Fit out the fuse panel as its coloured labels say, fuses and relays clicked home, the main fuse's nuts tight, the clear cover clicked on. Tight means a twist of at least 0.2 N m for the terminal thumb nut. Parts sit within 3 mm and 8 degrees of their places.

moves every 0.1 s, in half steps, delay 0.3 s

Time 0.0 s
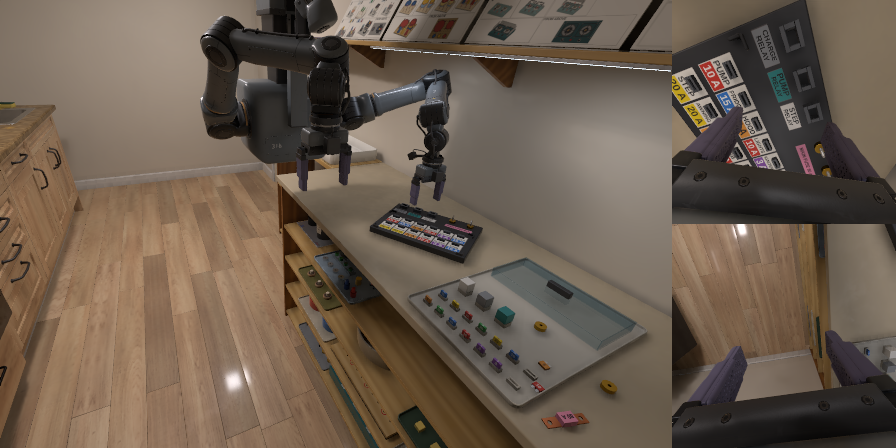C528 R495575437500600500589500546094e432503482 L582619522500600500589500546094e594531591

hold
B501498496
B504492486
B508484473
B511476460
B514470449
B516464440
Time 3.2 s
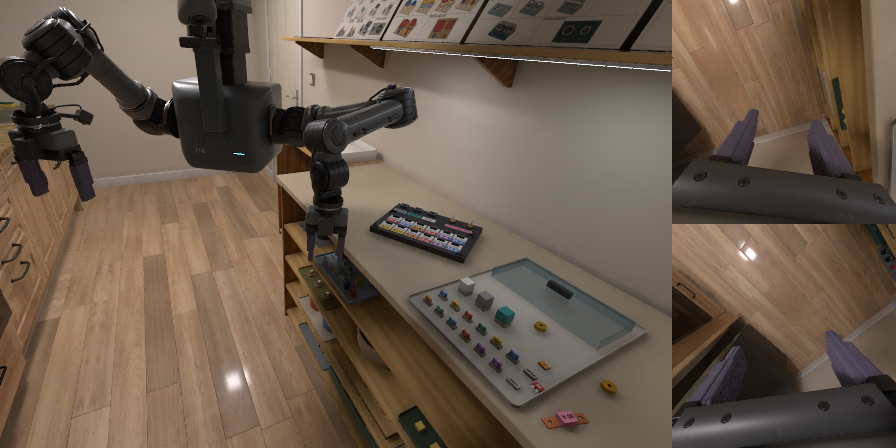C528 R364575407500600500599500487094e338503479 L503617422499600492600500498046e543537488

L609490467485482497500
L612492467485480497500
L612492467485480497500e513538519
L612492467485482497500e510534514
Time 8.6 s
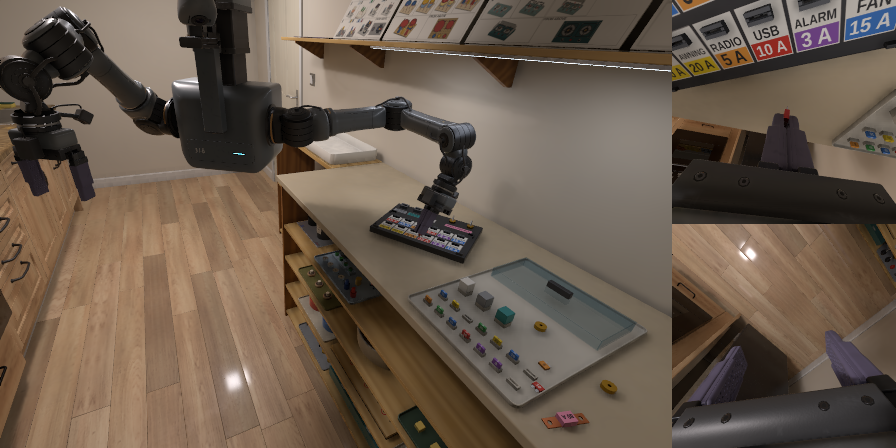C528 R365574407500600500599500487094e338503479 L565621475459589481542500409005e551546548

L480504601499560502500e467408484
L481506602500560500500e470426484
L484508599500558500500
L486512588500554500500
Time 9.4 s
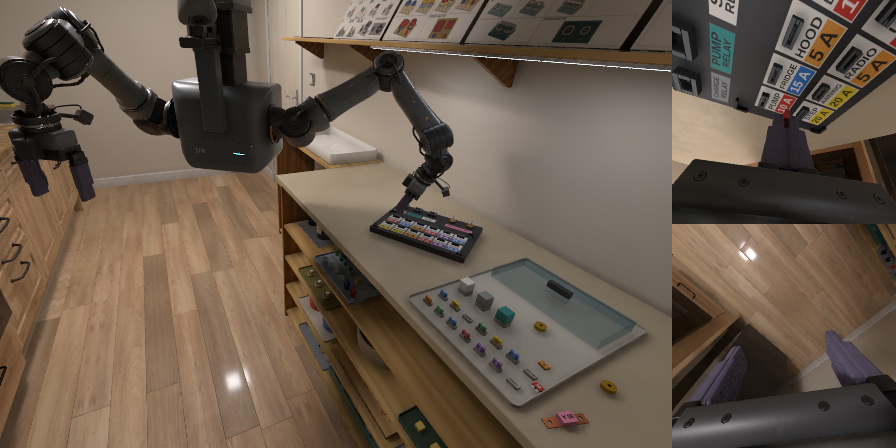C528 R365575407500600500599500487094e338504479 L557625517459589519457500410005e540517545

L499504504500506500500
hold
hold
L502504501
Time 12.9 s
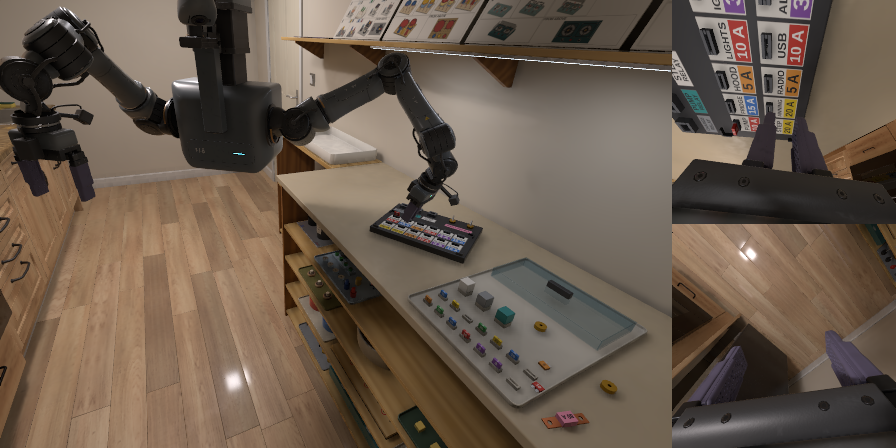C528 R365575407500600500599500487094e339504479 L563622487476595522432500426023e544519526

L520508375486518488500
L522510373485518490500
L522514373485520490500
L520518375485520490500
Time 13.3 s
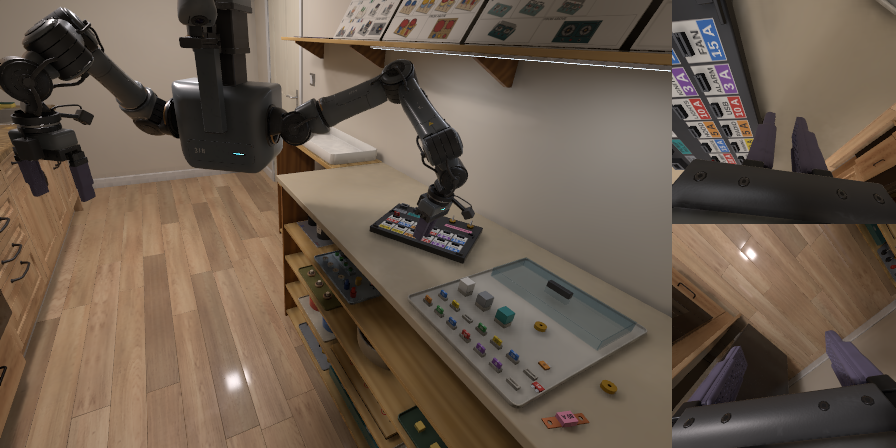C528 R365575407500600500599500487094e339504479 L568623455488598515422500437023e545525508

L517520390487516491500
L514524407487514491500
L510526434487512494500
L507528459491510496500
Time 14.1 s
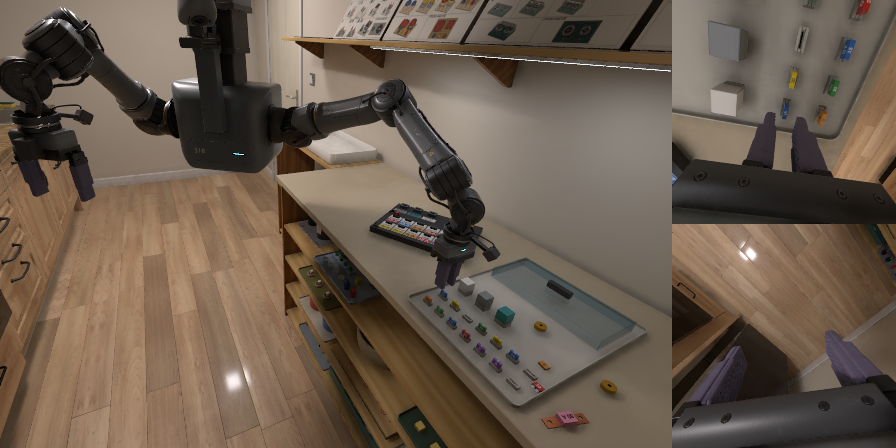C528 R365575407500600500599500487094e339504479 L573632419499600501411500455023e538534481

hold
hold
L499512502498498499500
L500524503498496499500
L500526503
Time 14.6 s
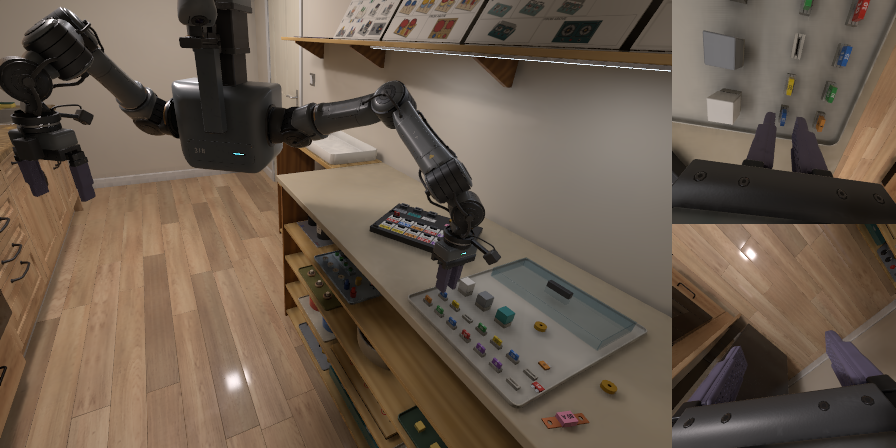C528 R365575407500600500599500487094e338504479 L574632419499600500411500455023e538533481

L500522500
hold
hold
L500500500500500500478
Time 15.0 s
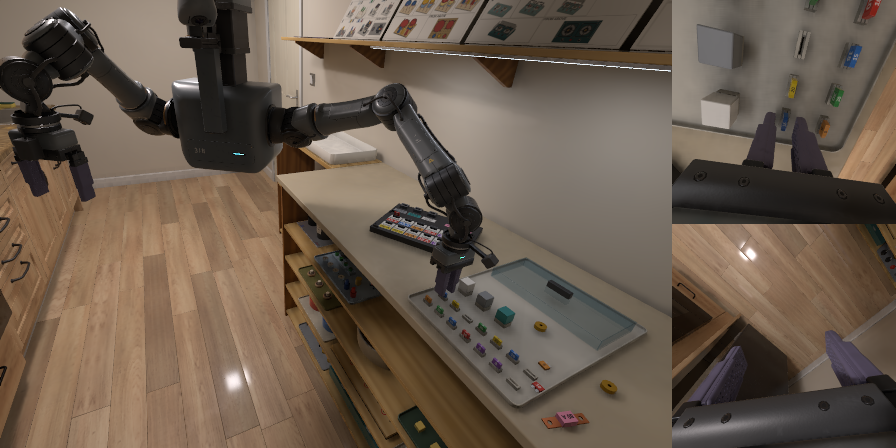C528 R365575407500600500599500487094e338504479 L574636419500600499412500453023e539536482

hold
hold
hold
hold
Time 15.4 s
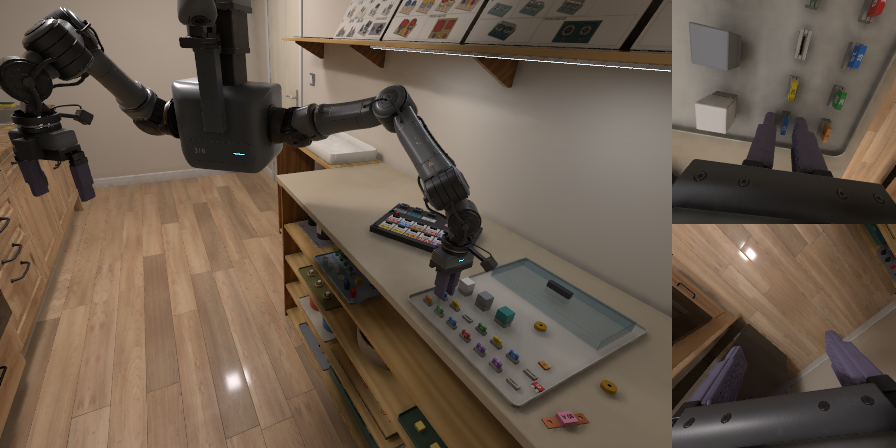C528 R365575407500600500599500487094e338504479 L574637419500600499412500453023e539536481

hold
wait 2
L500486500
L500470503
L499458519500496500500
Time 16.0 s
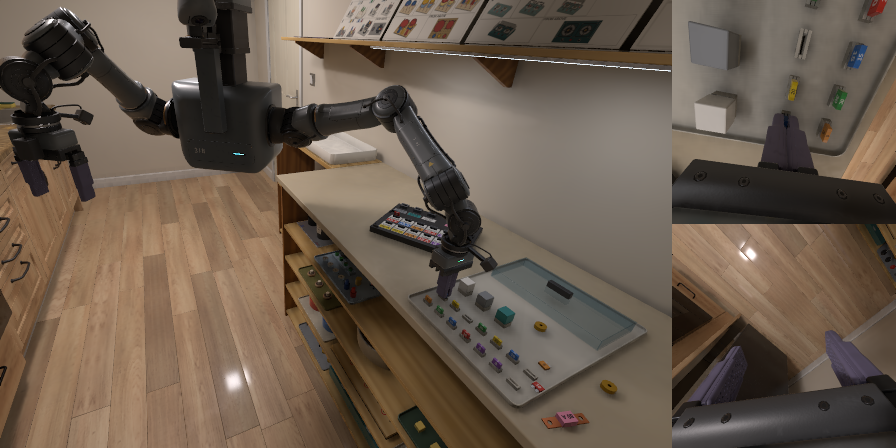C528 R365575407500600500599500487094e338504479 L574637419500600499412500453005e539536481

L497458542500490500500
L498466565500488500500
L497476576502490501500e526478577
L494482581502490501500e522480579
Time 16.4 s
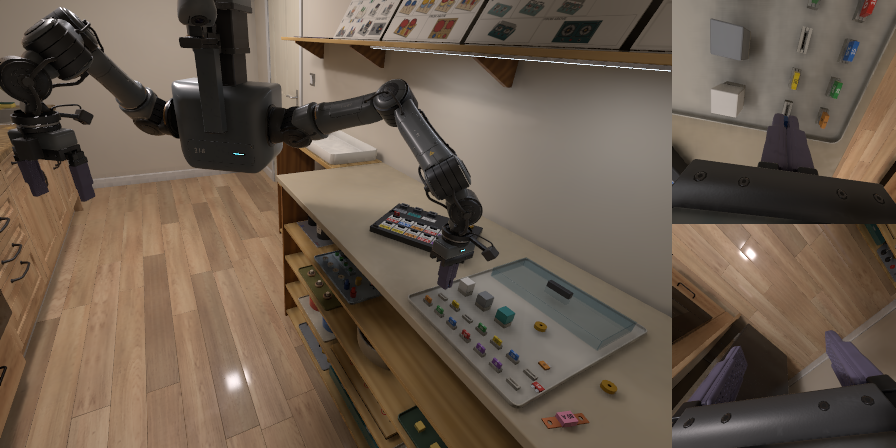C528 R365574407500600500599500487094e338504479 L574629424500600499413500450005e541531488

L495486583503488500500e518482582
L496490585503488500500e511480581
L494490591500488500500e501472584
L494492599500486500500
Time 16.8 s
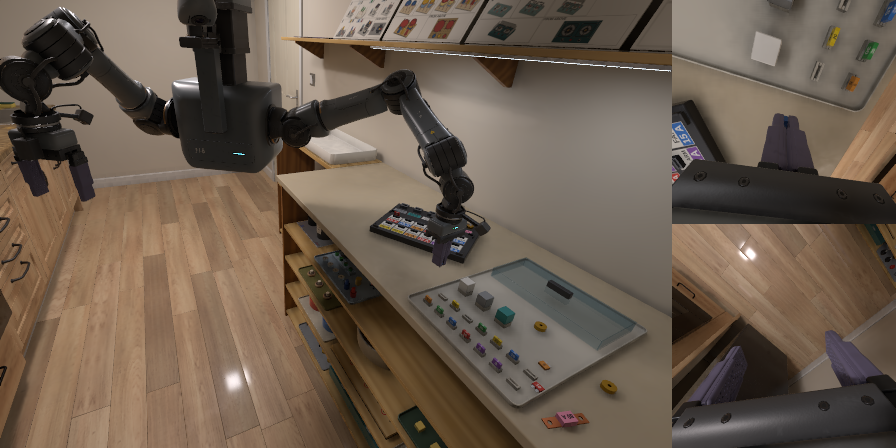C528 R365575407500600500599500487094e338503479 L573625441500600499418500443005e546527507

L494494601502486501500
L494496601500486503500
L494498601500486500500
L494498601500486500500
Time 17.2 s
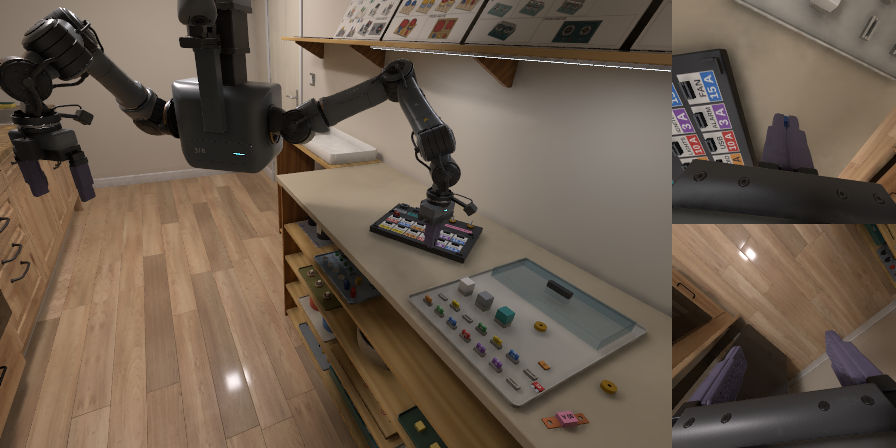C528 R365575407500600500599500487094e338504479 L571623462501600500424500435005e545520525

L494500599500486500500
L494502599500486500500
L495506600502486501500
L495508597502486501500
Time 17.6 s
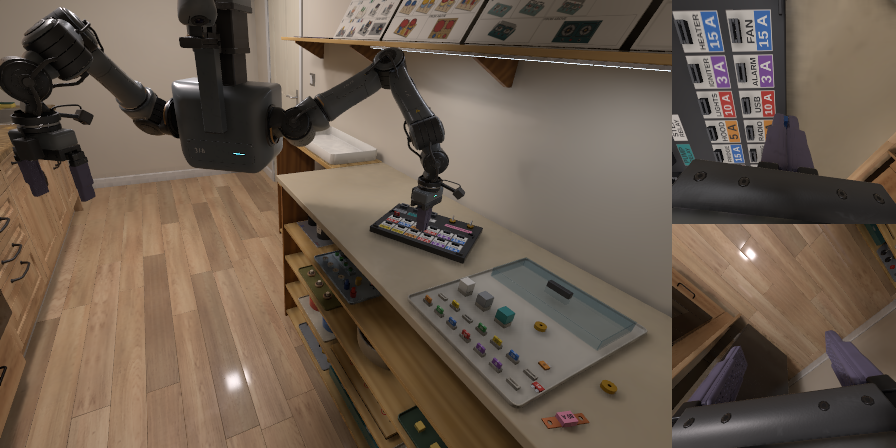C528 R365575407500600500599500487094e338504479 L570623484501600499432500427005e539514542

L495510590500488500500
L496514578500488500500
L497518557500488500500
L497518535500490500500
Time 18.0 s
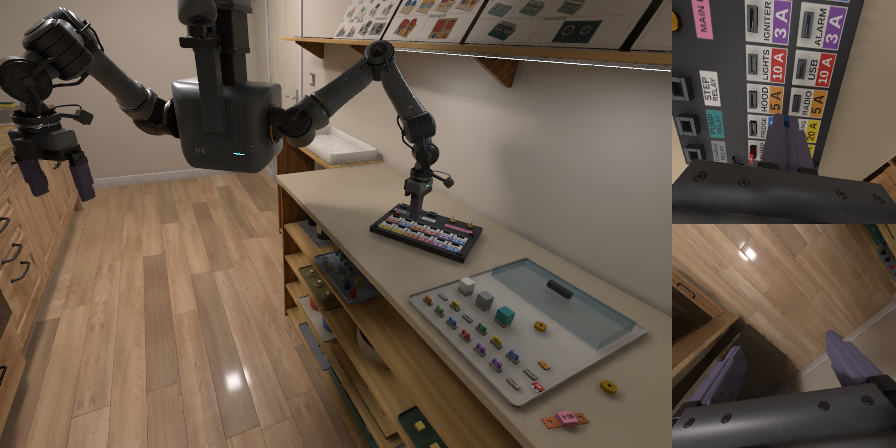C528 R365575407500600500599500487094e338504479 L569625506501600500439500420005e532510556

L500512517
hold
hold
hold
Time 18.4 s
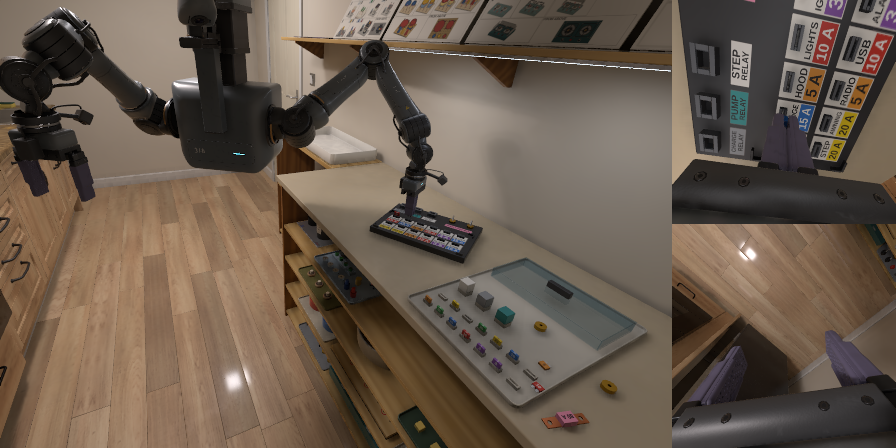C528 R364575407500600500599500487094e338504479 L568628514500600500445500416005e530511560

L500504500
L500508500
L500510500
L501512498
L501512498
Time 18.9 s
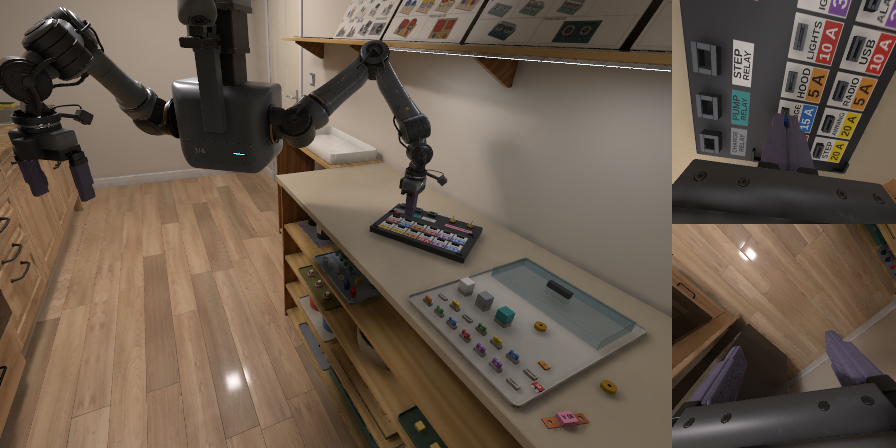C528 R365575407500600500599500487094e338504479 L568629514500600500445500416005e530511560

L500514500
L500518500
L500522500
L500522500
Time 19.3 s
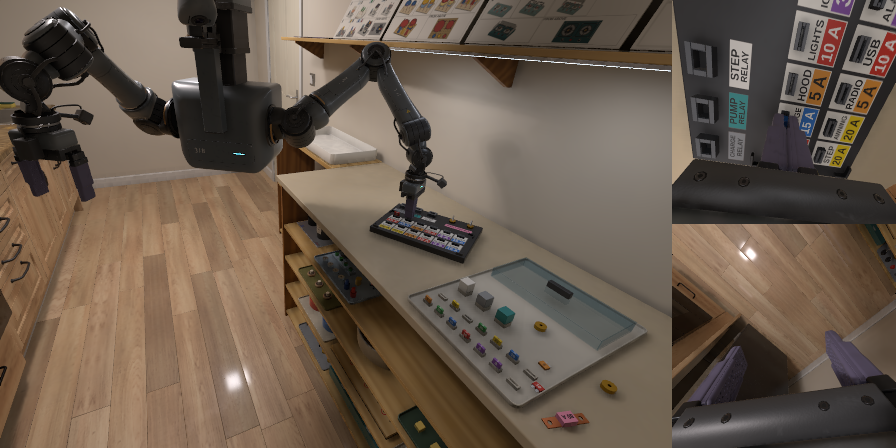C528 R365574407500600500599500487094e338504479 L568631514500600500445500416005e531512560

hold
hold
L500506500
L500500500500500500518
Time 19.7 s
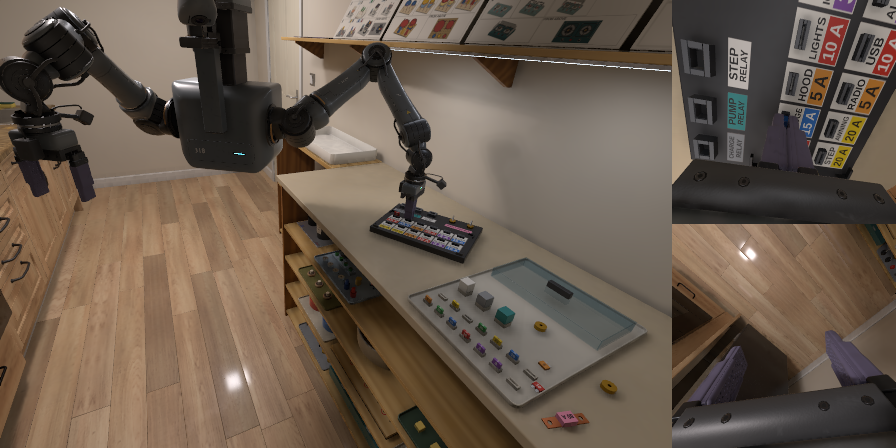C528 R365575407500600500599500487094e338504479 L568632514500600500445500416005e532513559

hold
hold
hold
hold
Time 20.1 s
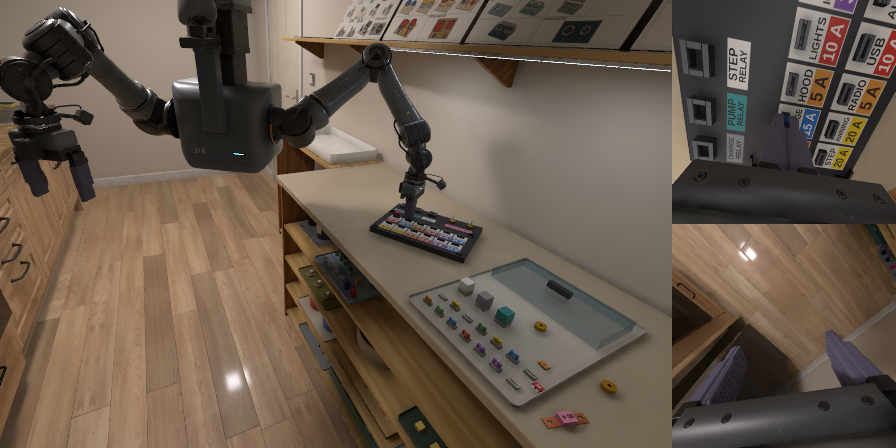C528 R365575407500600500599500487094e338504479 L568632514500600500445500416005e532513559

hold
L500496500
L500484500
L501472496
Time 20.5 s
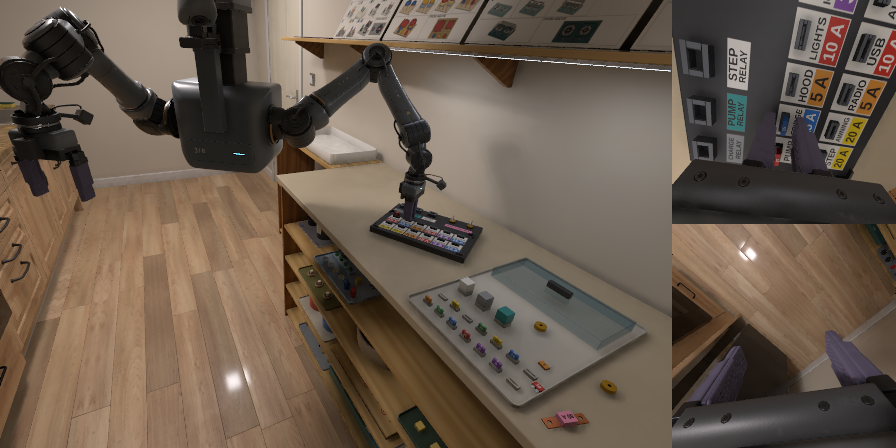C528 R365574407500600500599500487094e338504479 L568632514500600500445500416023e532513559

L498470472500504500500
L496472443500510500500e509498480
L496478419500512500500
L495486403500514500500
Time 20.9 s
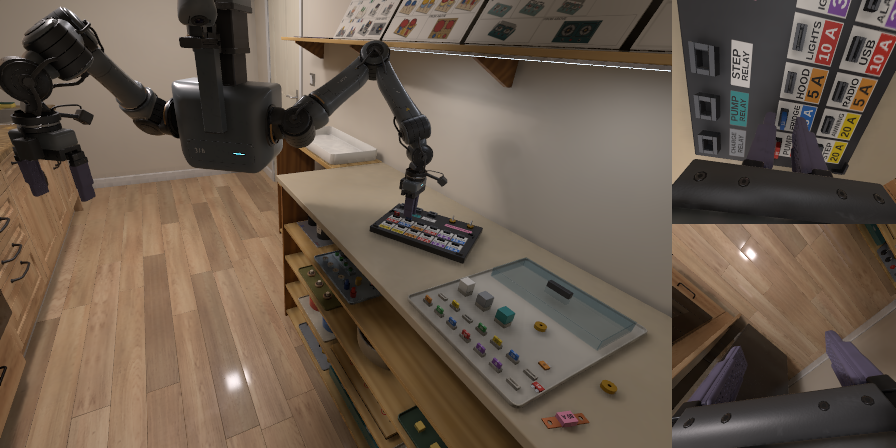C528 R365575407500600500599500487094e338504479 L568627512500600499444500417023e530511559

L494490395500514500500
L492494394500514500500
L494496395500514500500
L494498395500514500500
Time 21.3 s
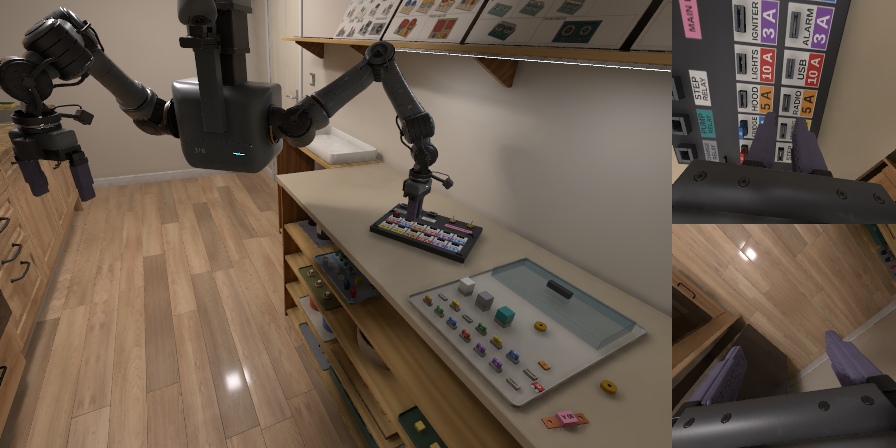C528 R365575407500600500599500487094e338504479 L567623492500600500436500423023e536512548

L495500393500514500500
L495502393500516500500
L494504395500516500500
L494504395500514500500
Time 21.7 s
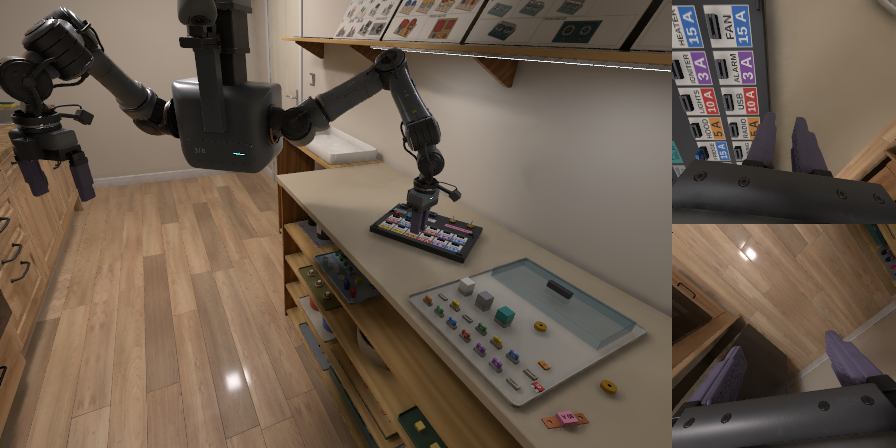C528 R365575407500600500599500487094e339504479 L566623468500600500428500431023e543517531

L494506398498514499500
L495508401498514499500e506544416
L494508408500512500500e496536416
L496510419500510500500
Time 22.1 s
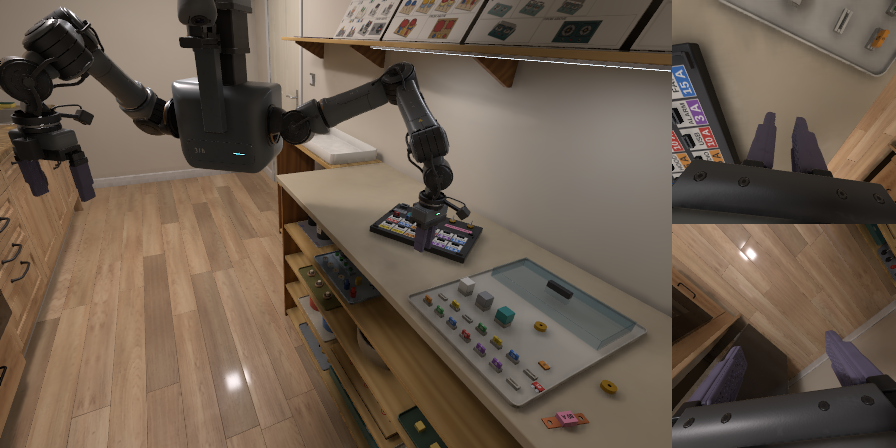C528 R365574407500600500599500487094e339504479 L564624445500600500421500439023e547526513

L495512420498510499500
L495516418498512499500
L494524422500514500500
L495530442500514500500
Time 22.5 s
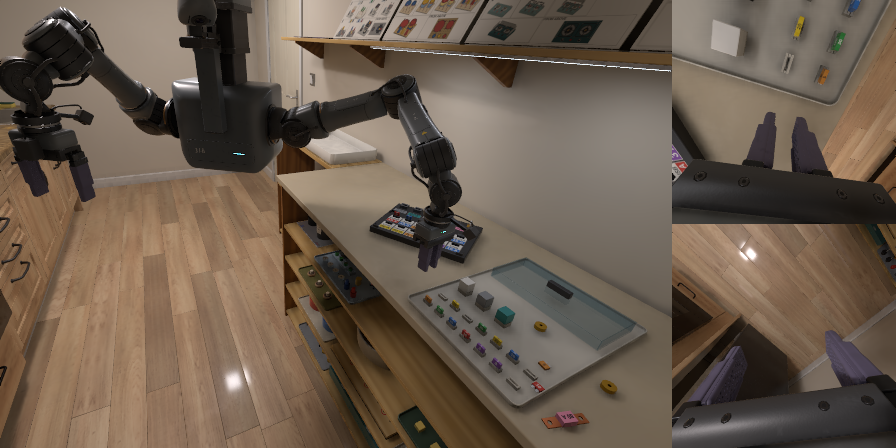C528 R365575407500600500599500487094e339504479 L564626427500600500416500446023e543530494

L497526466498512499500
L499514487
hold
hold
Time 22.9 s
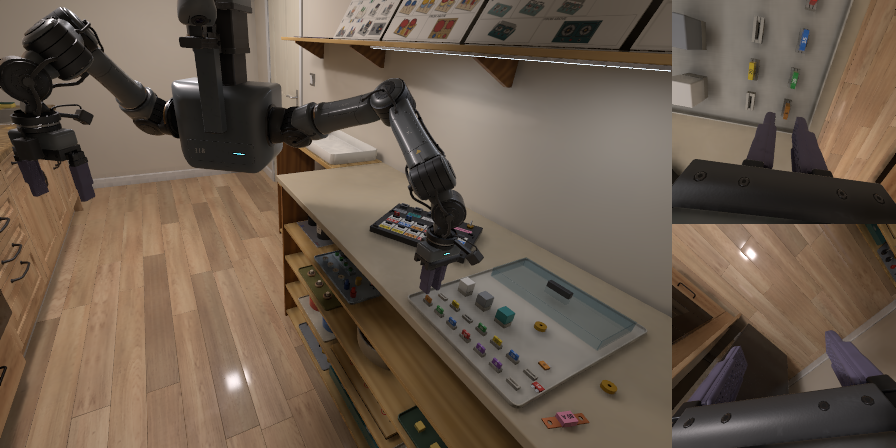C528 R364574407500600500599500487094e338504479 L562631414500600500411500455023e536533480

hold
hold
hold
L503500500
hold
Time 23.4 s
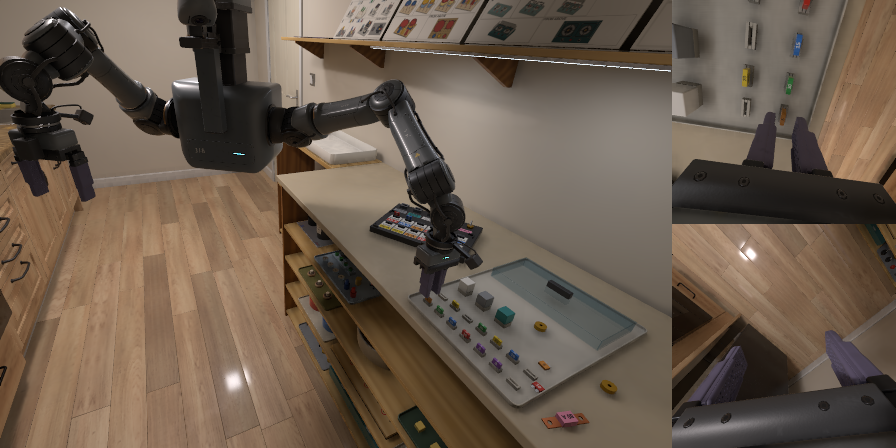C528 R365575407500600500599500487094e338504479 L562632413500600500411500455023e536533480

L502500501
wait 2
L500512500502498501500
L499524502502496501500
L499526502500496500500
L502522501
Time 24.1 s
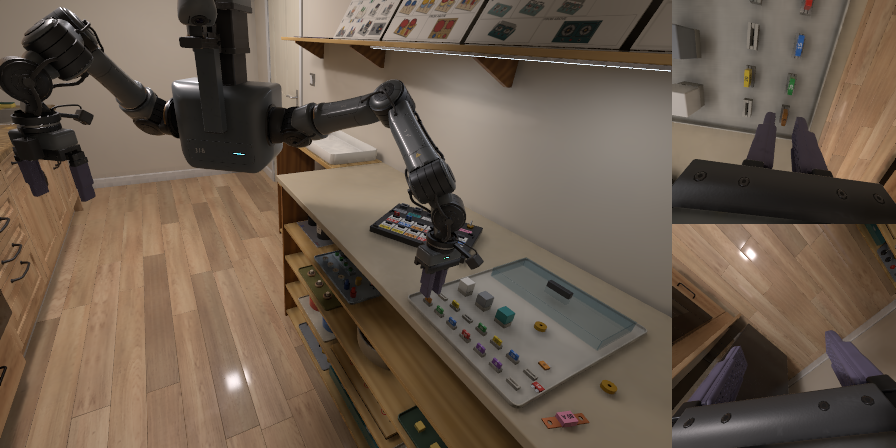C528 R365575407500600500599500487094e338504479 L563632413500600500411500455023e536533479

hold
L498502499
L498500499
L500500500500500500478
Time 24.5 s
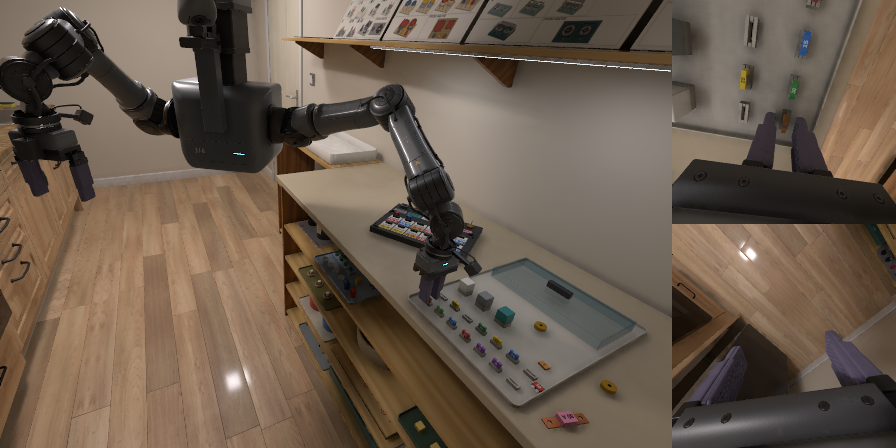C528 R365575407500600500599500487094e338504479 L563637414500600500412500453023e537536479

hold
hold
hold
hold
hold
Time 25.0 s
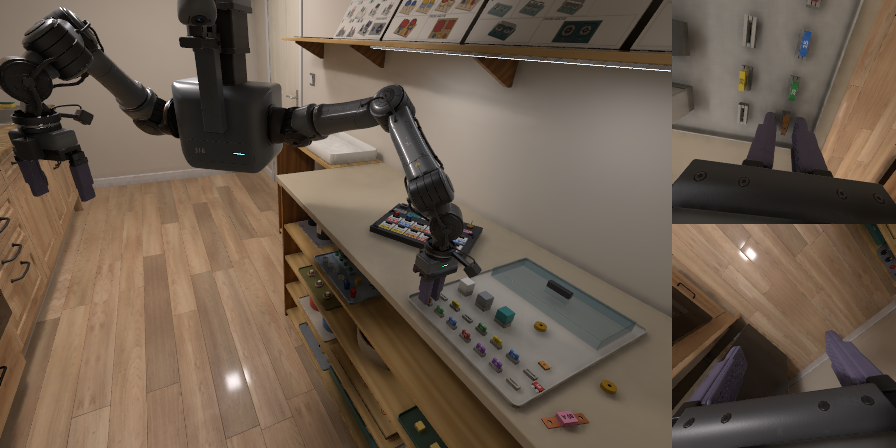C528 R365575407500600500599500487094e338504479 L563637414500600500412500453023e537536479

hold
hold
hold
hold
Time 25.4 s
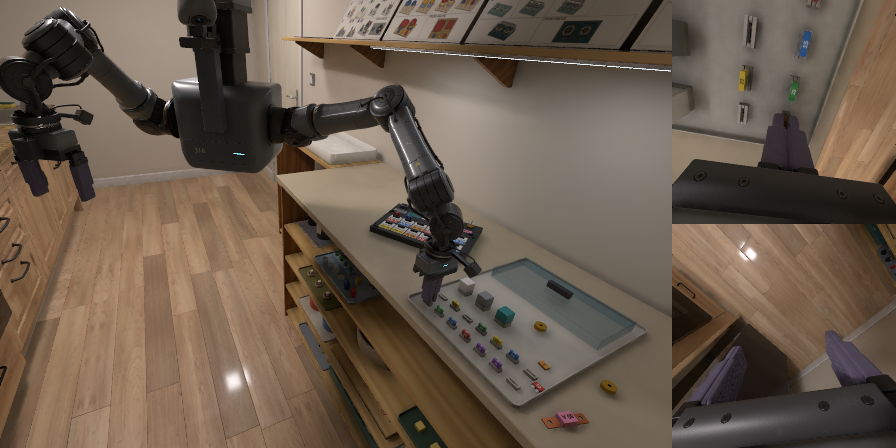C528 R365575407500600500599500487094e338504479 L563637414500600500412500453005e537536479

L500486500
L500470503
L503460520500496500500
L508458545500490500500
L512466565500488500500
L513474578502488501500
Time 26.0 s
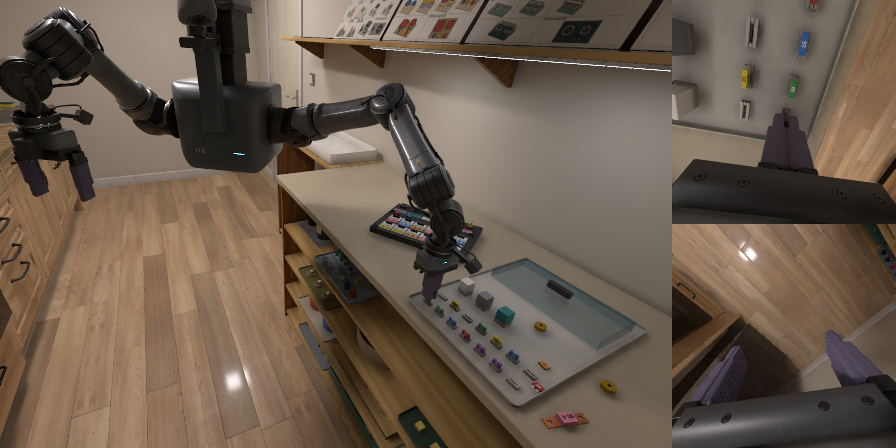C528 R364574407500600500599500487094e338504479 L563633414500600500412500453005e538533482

L511482584502488501500e533494582
L513486585503488500500e516476578
L515488589503488500500e506464575
L516488595500488500500e502464580
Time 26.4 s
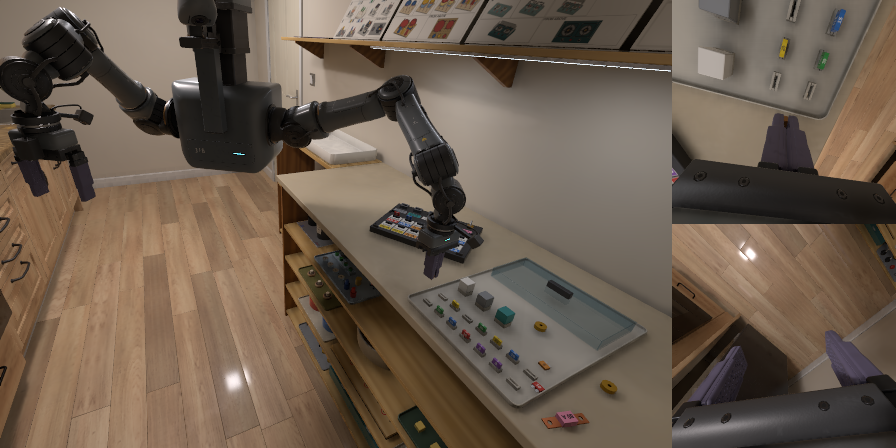C528 R365575407500600500599500487094e338503479 L565626429500600499416499445005e545530499

L515492599500486500500
L516496602502486501500
L515498599502486501500
L517498600500486500500
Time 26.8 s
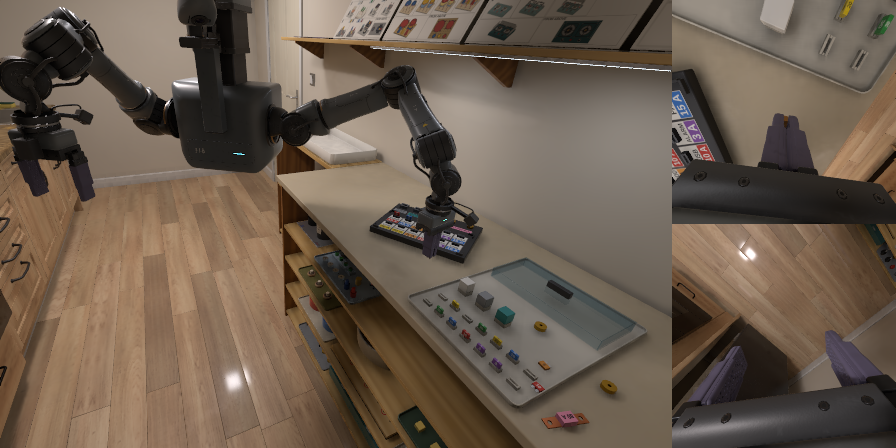C528 R365574407500600500599500487094e338504479 L568623449500600500422500438005e546523517

L517500600500486500500e484482577
L517502600500486500500
L515504599502486501500
L515504599502486501500
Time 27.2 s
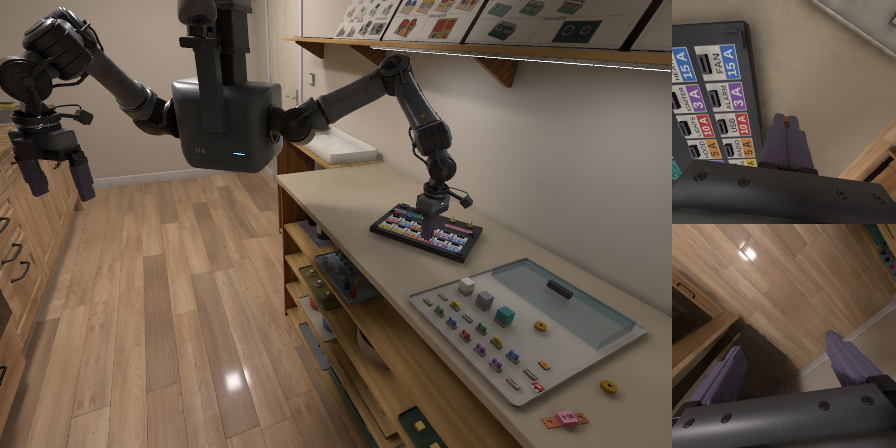C528 R365575407500600500599500487094e338504479 L572623471500600500429500429005e543517534

L514508594500486500500
L513512588500486500500
L511516574500488500500
L510518551500490500500
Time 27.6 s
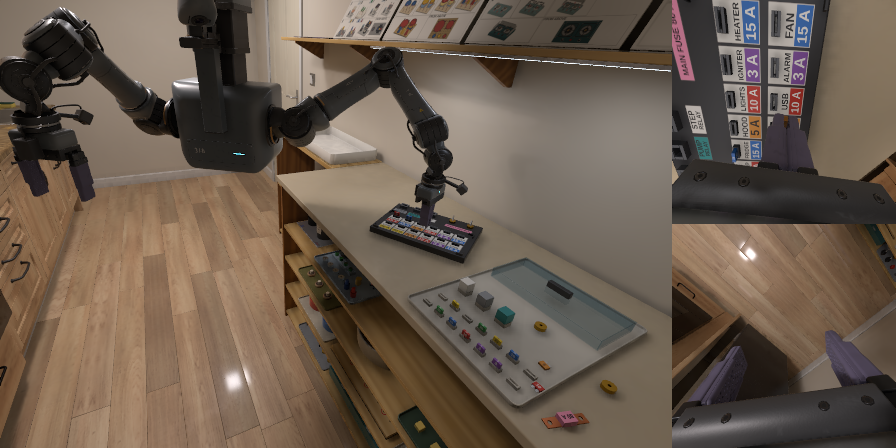C528 R365574407500600500599500487094e338504479 L576624493500600500437500422005e538514547

L508516530500492500500
L504508512
hold
hold
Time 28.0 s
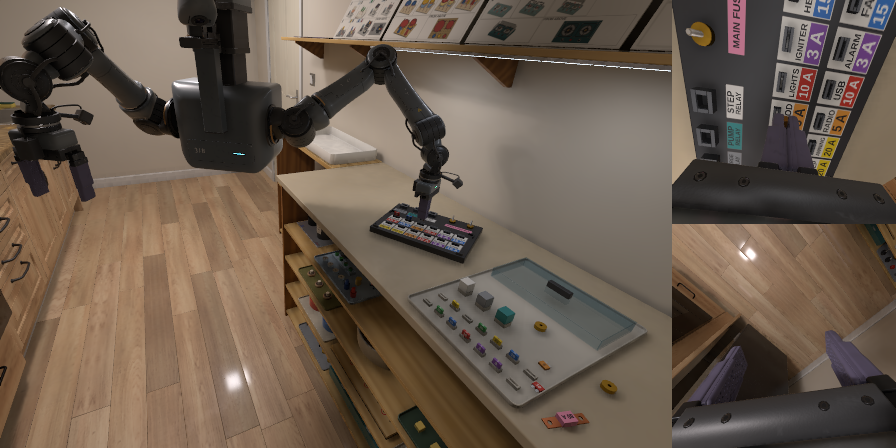C528 R365575407500600500599500487094e338504479 L578627507500600500444500417005e536514553

L500500500
hold
L500504500
L500510500500498500500
L500512500
